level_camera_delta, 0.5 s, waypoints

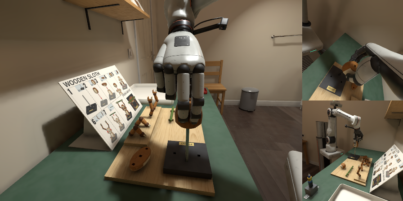R 85 159 338, 0 100 0, -20 0 -98, 46, tips 22 31 176, 34 99 178, 8 98 178, -14 61 80, -31 59 72. Camera 360, -2 35 94, 100 6 0

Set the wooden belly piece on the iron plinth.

R500571500500500500485t502533491i498483496m500483494r500500500l501500500
